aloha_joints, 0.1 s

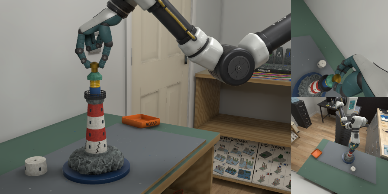R joints 52 4 82 -9 -98 15, 624 -295 1147, 0 0 -100, 93 -36 0, 17, tips 16 30 124, 23 63 125, 6 61 125, -10 40 60, -21 39 54. Torso joints 432. Base. Camera 764 618 1268, -28 -93 -22, -96 29 1
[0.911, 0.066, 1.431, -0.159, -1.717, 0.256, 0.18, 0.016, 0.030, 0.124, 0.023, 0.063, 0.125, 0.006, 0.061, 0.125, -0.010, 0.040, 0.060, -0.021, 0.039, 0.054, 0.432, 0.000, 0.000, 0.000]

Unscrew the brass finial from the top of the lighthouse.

[0.918, 0.204, 1.454, 0.296, -1.733, -0.139, 0.02, 0.017, 0.048, 0.118, 0.022, 0.052, 0.122, 0.006, 0.052, 0.121, -0.010, 0.040, 0.059, -0.021, 0.040, 0.053, 0.432, 0.000, 0.000, 0.000]
